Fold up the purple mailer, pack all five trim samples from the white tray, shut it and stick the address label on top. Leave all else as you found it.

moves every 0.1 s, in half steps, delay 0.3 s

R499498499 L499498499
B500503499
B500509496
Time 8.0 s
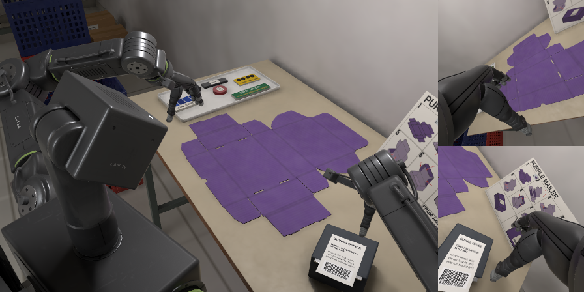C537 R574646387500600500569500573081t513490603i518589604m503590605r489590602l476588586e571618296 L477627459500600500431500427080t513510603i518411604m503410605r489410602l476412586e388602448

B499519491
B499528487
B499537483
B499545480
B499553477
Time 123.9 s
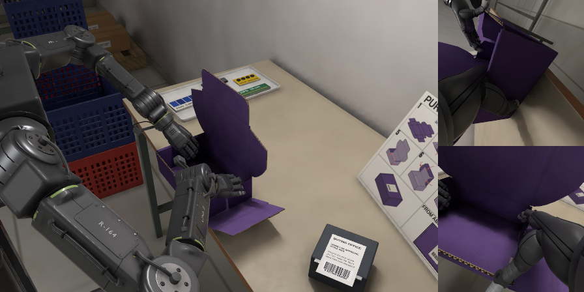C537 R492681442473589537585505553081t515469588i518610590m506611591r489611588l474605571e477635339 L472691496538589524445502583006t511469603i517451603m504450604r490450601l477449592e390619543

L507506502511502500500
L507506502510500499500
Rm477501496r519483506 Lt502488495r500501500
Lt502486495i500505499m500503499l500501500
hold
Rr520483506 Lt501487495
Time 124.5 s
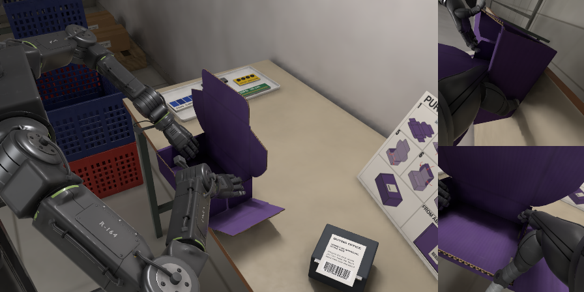C537 R492681442473589537585505552081t515469588i518610590m506610591r489610588l474605571e477635339 L472691496537589527445497584005t512468603i518450604m504450604r490450602l477449592e391619543

R500522500506500497500 L506506500r500502499l500501500
R500514500510500490500t491508505
R500508500514500483500t490508505r519484505 L504508501
R501504501517500478500 Lr500501500
R501504501520500475500m478502496r521487503
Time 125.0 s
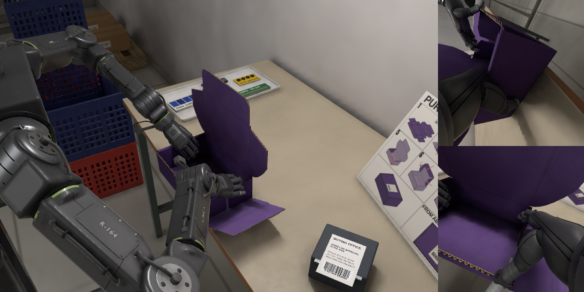C537 R492681442474589537585503553081t516469588i518610590m505610591r489609590l474605571e476635338 L472691496537589528445496584005t512468603i518451604m504450604r489450601l477450592e390619543

R501504501520500472500m480503495r521489502
R503506503519502476500m482504494r524490501
Rm483504493r524492500
R506512503510502487500t489508504r525493500
Rm486505493r525495499
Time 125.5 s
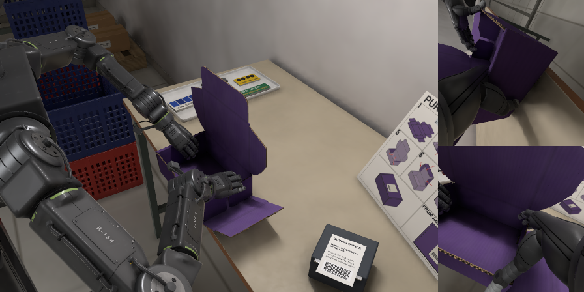C537 R492679442485588545584488553081t516469589i518610590m499609593r484605592l474605571e473637335 L472690496538588528445497584005t511468603i518451604m504450604r489450602l477450592e390619543

Rm487505493r525495499
Rm488505493r525496498
Rt490508504r525497497
R506512503509500489500m489505493r525497497
R506510503509500486500m490504494r525498497
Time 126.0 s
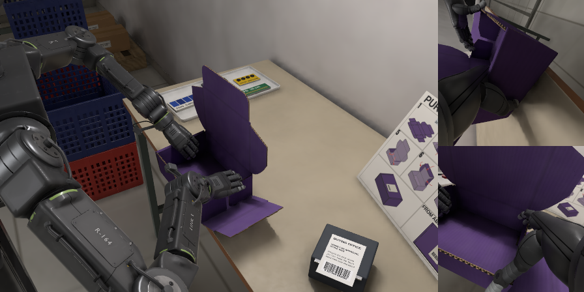C537 R492679442486588546584486552081t516469589i518610590m498610591r484606591l474605571e473637335 L472690496538588529445496584005t511468603i518451604m504450604r489450602l477450592e390619543

R503510503510500485500m491504495r523498498
R503508503512500483500m490503495
R506508503513500482500m490504495r523498497
R504512501512500483500t491507504m493501498r514498498
R501514501509502486500t493506504m500499502r502500500 Lt503487495i499505498r501502499
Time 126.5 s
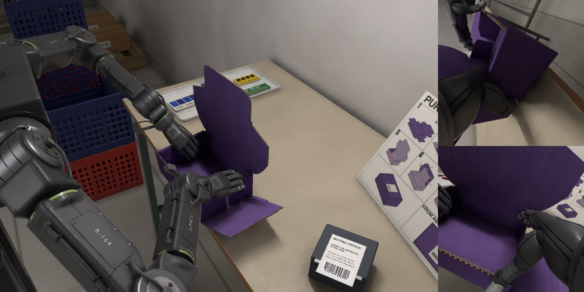C537 R492678442488587548584483552081t515470589i518610590m500613589r492610588l474605571e472638334 L472690496538588529445496584005t511468603i518451604m504450604r489450602l477450592e390619543

Rt492506503m501497503r499500500
Rt492505503r498500500
Rm501498502r498501499 L503510503
Rt491504502r498501500 Lr500501500
Rt491503503i500499501m500499501r498500500l501499501
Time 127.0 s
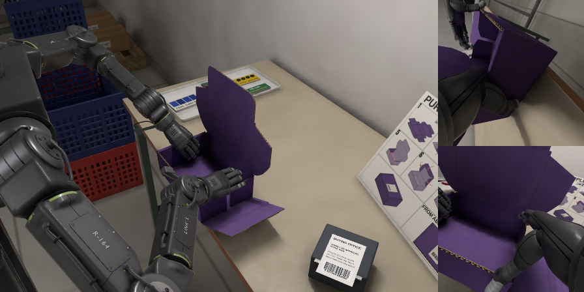C537 R493677442493586551583477551081t516471590i518610590m503612590r492610588l474605571e471638333 L472691496537589528445496584005t512468603i517451604m504450604r490450602l477450592e391619543

R501502501504500493500t495504505i500495505m500495505r498495504l502496505
R497480500503498494500t496503504i500494504m500494504r499495504 Lt502487495r500502499
R494456497501496496500t497504503i500495504m500494504r500496504
R489438494500494497500t498501500i500498501m500500499r500495504l501498502
R495428489499486496500t500504502i500497502m500500499r500498502l500500499 Lr500501500
R506424486497474491500t500505503i500496502m500499500l500500499
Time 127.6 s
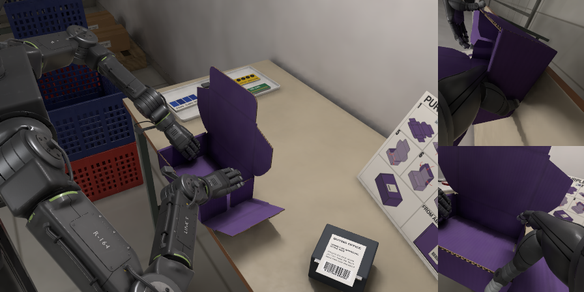C537 R493675442493586551582476552081t513473593i518605594m503606595r490607591l476601575e471637333 L473691496536589528445496584005t512468603i517451604m504450604r490450602l477450592e391619543

R522430476497464489500t500501501i500500501m500500501l500501499
R533442468497458486500t500504503i500496502m500498502 L499508501t501487495r500502499
R542458460497456486500t500497499i500502499
R550472451497456486500m500499501
R555486444497458486500
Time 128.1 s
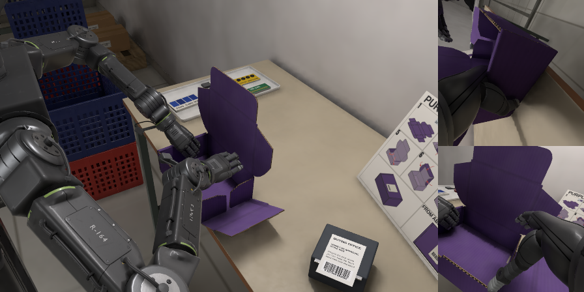C537 R494660439490587547571473565081t513477596i518602596m503605595r490604593l476601575e474623327 L473691496536589528445496584005t512468603i517451604m504450604r490450602l477450592e391619543

R559498440497460486500
R559512437497458486500
R556524434499458484500
R552536433500456486500
R549544430500456486500
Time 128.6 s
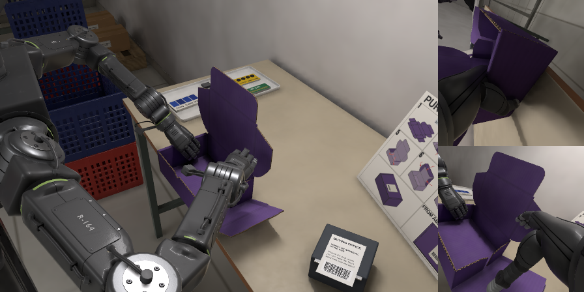C537 R505657427485590540544470585081t513475595i518603595m503604596r490604593l476601575e473613323 L473691496536589528445496584005t512468603i517451604m504450604r490450602l477450592e391619543

R548552426497456486500
R546560422496456484500
R547560416496456484500
R548556412496456484500e522526534
R538542427496466487500e521518530
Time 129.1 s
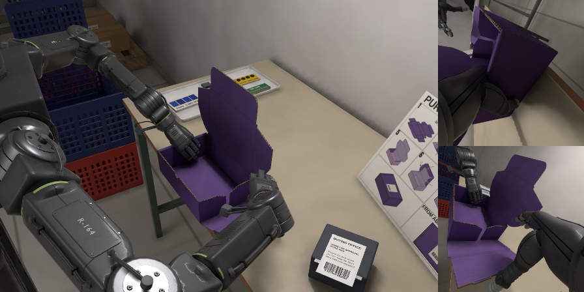C537 R517666411482592534511468594081t513475595i518603595m503604596r490604593l476601575e473619325 L473691496536589528445496584005t512468603i517451604m504450604r490450602l477450592e391619543

R520524458 Lt501487495
R504508485497492497500
hold
hold
R499500501
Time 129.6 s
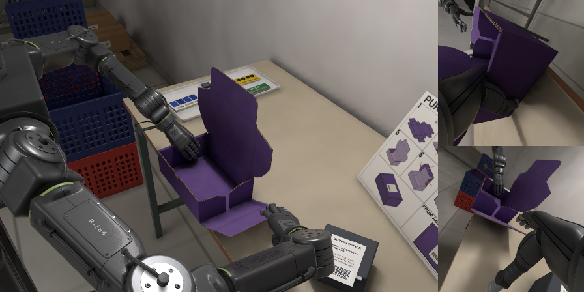C537 R525675396483594528485469594081t513475595i518603595m503604596r490604593l476601575e476622330 L473691496536589528445496584005t512468603i517451604m504450604r490450602l477450592e391619543

Rt500501500i500499500
Rt500504502i500496503m500497502r500499500
Rt500508506i500491507m500492506r500495503l500498502
Rt498512508i500488508m500491507r500493505l500493506
Rt500511506i500489506m500490506r500490507l500490508
Rm500491504r500493505l500493506
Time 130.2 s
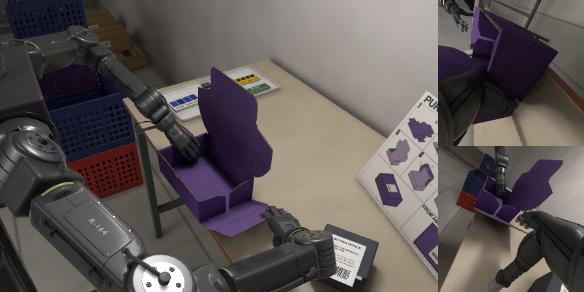C537 R525675396482594528484470594081t513478597i518600598m503602598r490603594l476600576e476622330 L473691496536589528445496584005t512468603i517451604m504450604r490450602l477450592e391619543

Rr500492504l500496504
Rl500497502
Rt500501501i500498501m500498501l501496503 Lt500487496
R493522501501502501500t500506501i500491501m500493500r500493500l501494504
R483558505507504504500t500512501i500492501m500488500r500488500l501492504
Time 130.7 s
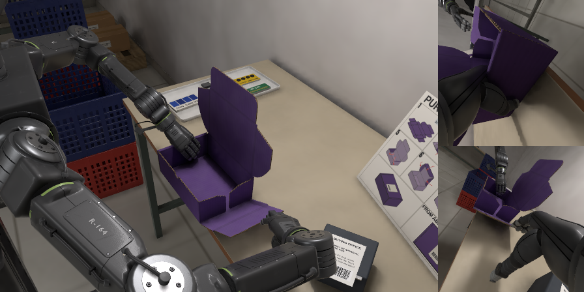C537 R525675396482594528484470594081t513489603i517590604m503590605r490591602l476590584e476622330 L473691496536589528445496584005t512468603i517451604m504450604r490450602l477450592e391619543

R471556522511504506500t500512501i500494500m500489500r500488500l500491504 Lt501487495
R460516547513498504500t500509501i500495500m500495500r500494500l500496502
R455464569511492500500t500499501i500497500r500497500l500498501
R455434580510486499500t500514499i500481500m500488500r499487500l500490502
R455422583510480496500t500509498i500489500m500489500r500490500l500491502e517482512
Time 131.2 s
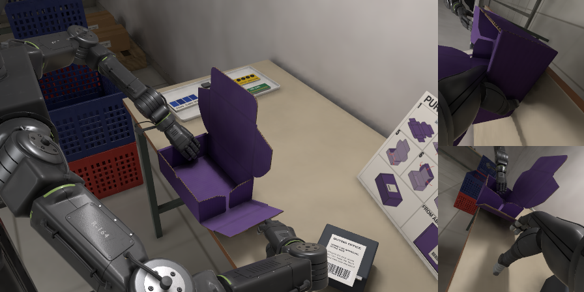C537 R521683400480592533486464592066t513501605i517580605m503578605r490578602l477579590e475626330 L473691496536589528445496584005t511468604i517451604m504450604r490450602l477450592e391619543

R455422586509478494500t500504499i500498500m500495500r500498500l500498501e521486519
R453432590507476490500t500493499i500509500m500506500r500508500l500507499
R450444593507474490500i500509500m500509500
R452466588509478486500m500508500
R458490577509484483500m500506500
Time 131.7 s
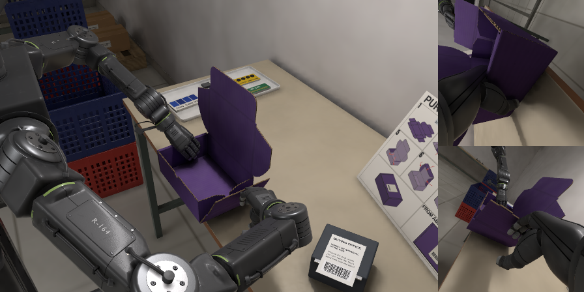C537 R511668418479591536472459587051t513507605i517572606m503570605r490572602l476575592e478624333 L473691496536589528445496584005t511468603i517451604m504450604r490450602l477450592e391619543

R462514564509492480500
R467530555505496482500
R472544543500498480500
R477554536496498479500m500500499
R483546528496498482500m500499500e504510516
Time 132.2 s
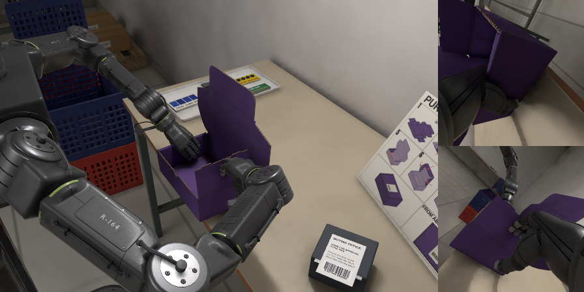C537 R503666434486591538457460581062t513503604i517576605m503579605r489577602l477577591e481627339 L473691496537589528445496584005t511468603i517451604m504450604r490450602l477450592e390619543

Ri501500500m500498500
R496512507 L499508504
hold
Rm500499500
Ri501499500
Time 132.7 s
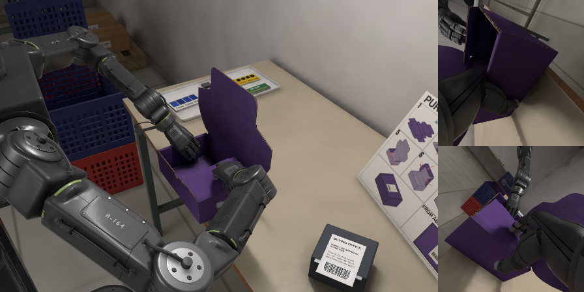C537 R500674439495593537453466581062t513503604i517577605m503577605r489577602l477577591e482630342 L473691496536589529445496583005t511469603i517451604m504450604r490450602l477450592e391619542

Rt500502500r500499500l500499500
R496504504497500497500t500507500i500493500m500494500r500494500l500494501
R490510513494500491500t500513500i500488500m500489500r500488500l500489501
R487516518493502487500t500513500i500487500m500488500r500488500l499490500
R486518522493502484500t500512500i500487500m500488500r500488500
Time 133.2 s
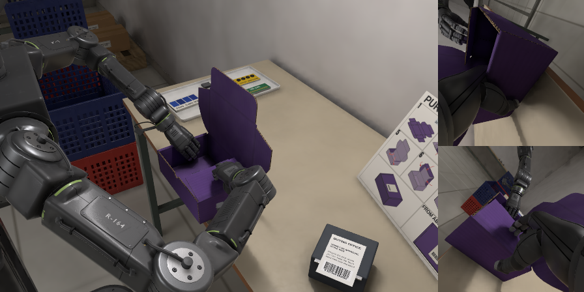C537 R500674440496593537452466581059t513504604i518577605m503576605r489575602l477574592e482630342 L473691496536589529445496583005t511468603i517451604m504450604r490450602l477450592e391619542

R490522521492502486500t500505500i500488500m500495500r500495500l500495499
R494524517492502486500i500495500m500495500r500495500l500498499
R500530514492502489500t500498500m500496500l500497500
R504534510493500490500t501509499i500499500m500498500r500496500l500497500 Lr500501500
R507536507493500493500i500499500
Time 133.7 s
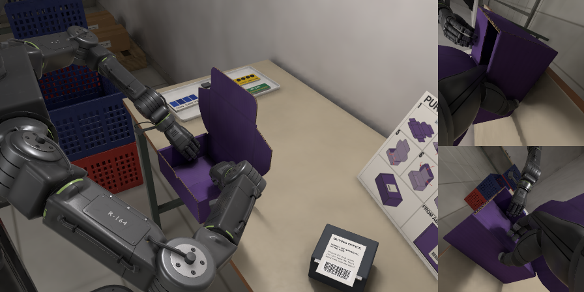C537 R498678443505595532451475583034t512515605i518562605m503562605r489561602l477562592e483630344 L473691496536589529445495583005t511469603i517451604m504450604r490450602l477450592e391619542

R510536504492500494500
R510532504492500497500 Lr500502499l499500500
R511528503492500500500t501509498i500498499m500499499
R510522502490500501500t501511498i500495499m500496499r500498500l500499500
R511518500490500501500t500511498i500495499l500498500 Ll501500500
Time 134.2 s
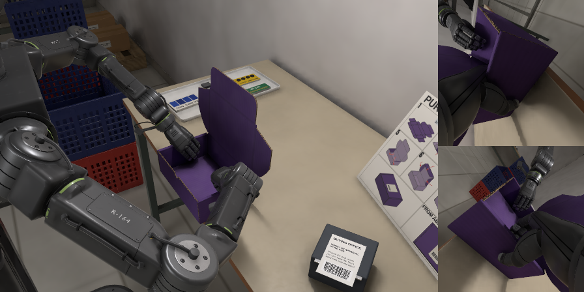C537 R500685444511596526449482584032t513517605i518562605m503560605r489557602l477559592e484632347 L473691496536589529445496583005t511468603i517451604m504450604r490450602l477450592e391619542

R511514500489500503500t500511498i500495500m500496500r500497499
R511514500489500503500t500511498i500495500m500496500r501496499l500498500
R511512500487498504500t500511497i500495499m500496499r501496499l500498500
R514514500484500504500t499512497i500493499m500494499
R516518499482500507500t499513496i499492498l500498500 L500510503
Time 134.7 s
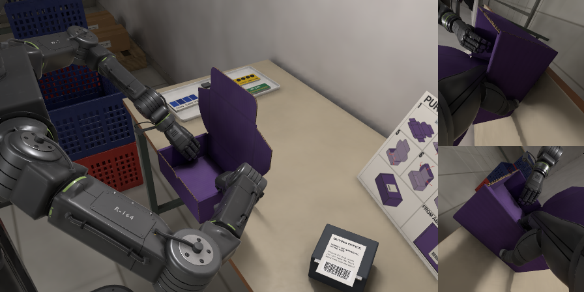C537 R502688444509598519449488585022t514523603i518558605m503558605r489556602l477557592e485632351 L473691496536589529445496583005t511468603i517451604m504450604r489450602l477450592e391619542

R517520497482500507500i499491498m500493498 Lt502487495
R517520497484500504500t500512497i499492498m500495499r500499500
Rt499509498i500493499
R514520495493502501500t499508498i500494499
Rm500495499r500498500
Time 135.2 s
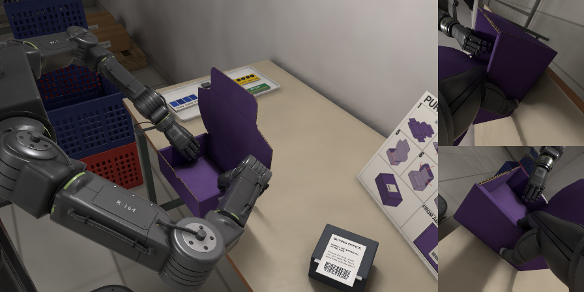C537 R503689444505599509448495585022t515525603i518559605m503558605r490557602l477555592e487631356 L473691496536589529445496583005t511468603i517451604m504450604r489450602l477450592e391619542

Rt498506499r500499500
Ri499493499
Rt499515495i499488497m500492498r500497499l500498500
Rt500523491i499484496m500490498r500496499
Rt501523491
Rt501523491i499484496m500490498 Lr500501500
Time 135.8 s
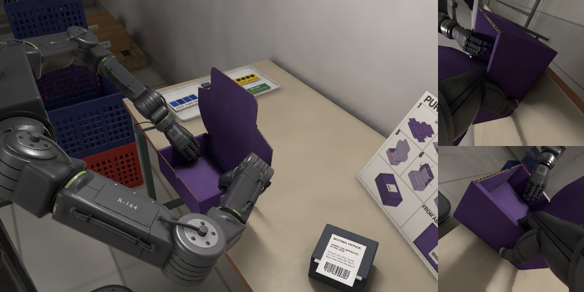C537 R504689444505600508448496585023t515525603i518560605m503560605r490559602l477556592e487631357 L473691496536589529445495583005t511468603i517451604m504450604r489450602l477450592e391619542

R509514494504504493500t501524489i499483495m501489497l500497499
R506512494513504482500t501525489e492496469
R504510493522504471500t501526488i499482495r500496499 Lr500502499
R503508492525504465500
R503506492527506462500t502527487i499481494m500488497l500498500
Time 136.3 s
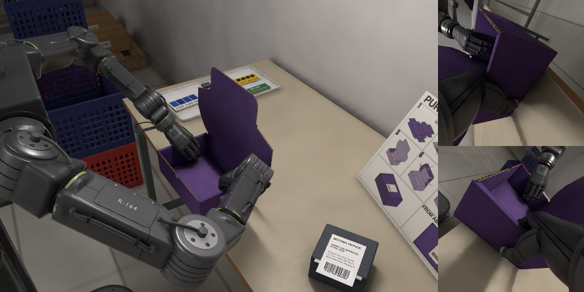C537 R504689444509599511448495585020t515527603i518559605m504559605r490559602l477555592e487631355 L473691496536589529445495583005t511468603i517451604m504450604r489450602l477450592e391619542

R502504493527506462500
R503502494522504471500
R504502496513502482500 L499510504r500501500
hold
L499508504
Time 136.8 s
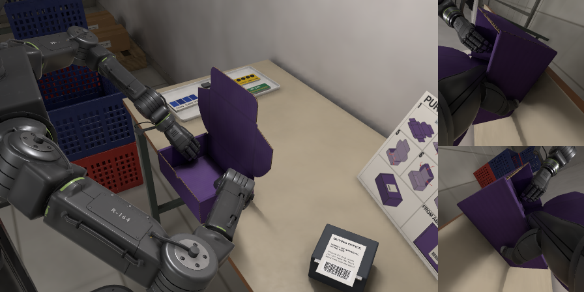C537 R504689444533590529449492585018t515528603i519558605m504558606r490558602l477555592e483631345 L473691496536589529445495583005t511469603i517451604m504450604r489450602l477450592e391619542

Rt502525488i498482495m500488496r500497500l501497499
hold
hold
Rt502526487m500490496r500497499 Lr500502499
R500500500500502500500t502521490i499488496m500492497
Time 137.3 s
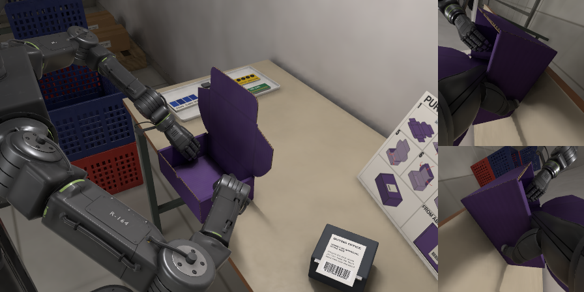C537 R505689443536588531449491585011t515530602i519553604m504554605r490555602l477553591e482631343 L473691496536589529445495583005t511469603i517451604m504450604r489450602l477450592e391619542

R501500501493500510500t500508497i499496499m500497499r500499500l500499500
R503500503483500522500t500499500i500502500m500502500r500502500l500501500 Lt502486495r501501500
R504500504474498531500t500498500i500503500m500502500l500502500
R504500504471498536500t500497500i500503500m500503500r500503500l500503500
R504504504471498536500i500502500
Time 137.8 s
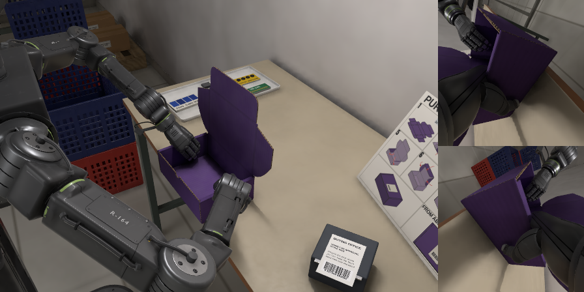C537 R505689443532591527449493586010t515531602i518552604m504553605r490554601l477553591e483631345 L473691496536589529445495583005t511469603i517451604m504450604r489450602l477450592e391619542

R504508504474498536500m500502500
R501508504481498527500t500498500l500501500
Rt499496501i500501501l500503500
Rt499495502r500501501
Rt499495502m499501500
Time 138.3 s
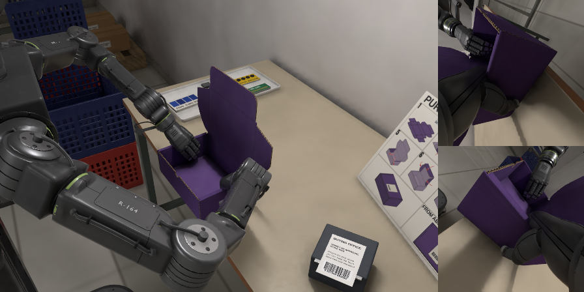C537 R505691443506599508449496586016t515528602i518555604m504556605r490557601l477556591e487631356 L473691496537589529445496583005t512468603i517451604m504450604r490450602l477450592e390619542

Rt499497501i499501500
Rt499500500i499499500m499498500r500498500l500498500
Rt499504500i500496500m500495500r500495500l500495500
Rr500495500
Ri500496500m500495500r500495500l500496500
Rt500503500i500496500m500501500r500495500l500496500
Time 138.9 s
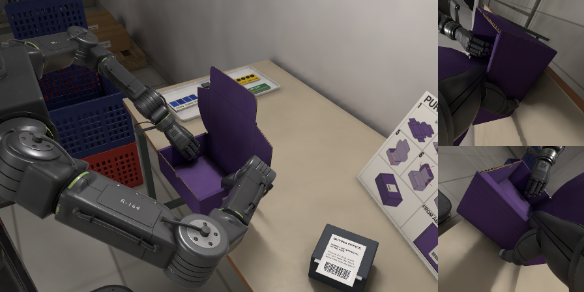C537 R505691443504600506449497586021t513523604i517556605m503556605r490557602l477558591e487631357 L473691496537589529445496583005t512468603i517451604m504450604r490450602l477450592e390619543

Rt500503500i500501500m500501500r500500499l500496500 Lr500502499
Rt500503500i500501500r500500499l500496500
Rt500503500l500501500
Rt500504500
Rt501510497i499494498m500497499l500499500 Lr500501500
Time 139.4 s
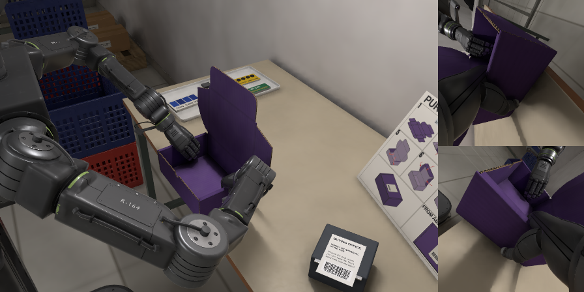C537 R505691444504600507449497586013t513528604i518553605m503554605r490553602l477552592e487631357 L473691496537589529445496583005t512468603i517451604m504450604r490450602l477450592e391619542

Rt502522490i499487495m500493497r500497499l500499500
Rt504531483i499482493m500490496r500495499l500498500
Rl500497499 Lr500502499
Rl500498500
R499498501501500499500r500497499
R497496500509500489500t504529484 Lr500501500
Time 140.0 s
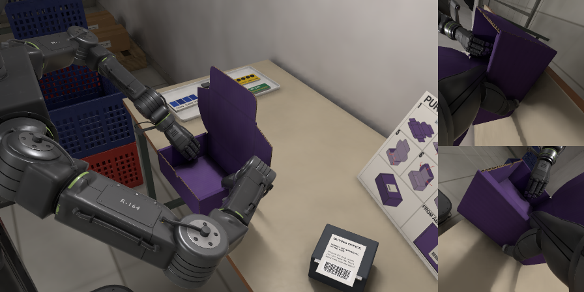C537 R505691443505600506449497586004t513533603i517549604m503550604r489551602l477551592e487631357 L473691496537589529445496583005t511469603i517451604m504450604r490450602l477450592e390619543

R496496499519502476500l500498500 Li501505498
R494494497527502468500
R494494497530502465500e480496447
R494494497532502464500r501497499l501497499 Li500504498r500502499
R494494497532502464500m501495498
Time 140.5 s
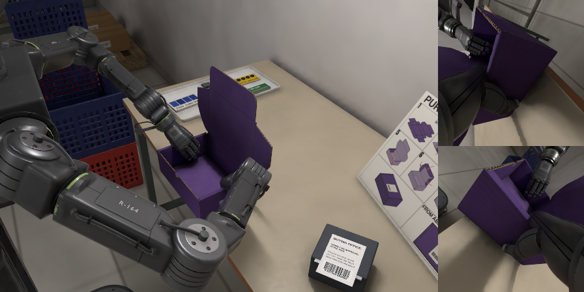C537 R505691443515598513449496586004t514532603i517549604m503550604r489550602l476551592e486631352 L473691496537589528445496583005t512468603i518451604m504450604r489450602l477450592e390619543

R493494498526502472500i500488495
Rt498531482
hold
Rt496531482i498489496m500497499l500499500
Rt495531482i498490496 L498510507
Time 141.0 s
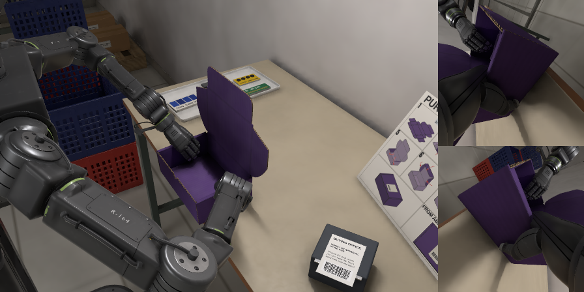C537 R505689443535589528450493586005t519531604i519547604m504549604r490550601l477550592e482631344 L473691495538588529445496584005t511468603i518451603m504450604r489450602l477450592e390619542

Rt494528485i498491496l501498500
R499506501t493525487i499492497m500498499
R500514500509498497500t493522489i500494497m500499499r500498499l501498499 L500510506
R499522499t492520491i500495498m500499500r500499500
R499532499t492519492i500496499
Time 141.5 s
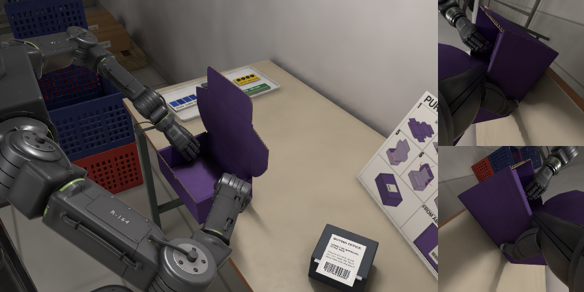C537 R505689443535589528450493586005t517531604i517548604m504549604r490550601l478550592e482631344 L473691495538588529445496584005t511468603i518451603m504450604r489450602l477450592e390619542

R497536500506498494500t499518492i499494498m500498499l499499500
R496538499504496493500l499500500 L499508504
R496536499502496490500t501517493 Li499505499l500501499
R497536500500496489500i500495498l500499500 L500510506t502487495
R496536501499496487500
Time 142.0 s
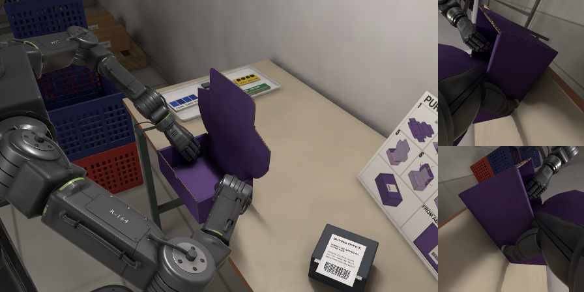C537 R505691443534590527451492587005t514530604i517547604m504549604r490550602l477550592e482632345 L473691496537588529445495583005t512468603i518450603m504450604r489450602l477450592e391619542

R496536501497496486500t501516494 L500510506
R496536501
Rt501516494l500499500
Rr500499500
hold
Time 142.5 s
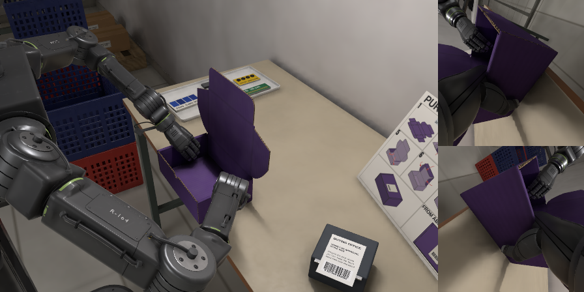C537 R505691443538590524450498587005t514530604i517547604m504549604r490549602l477550592e483632346 L473691495536589529445495583005t511468603i518451604m504450604r489450602l477450591e391619542

Rl500499500 Ll499500500
R497534500503498494500r500499500
R497524500499498493500
R497516500495496489500 Ll501500500
R499514501
Rr500498499
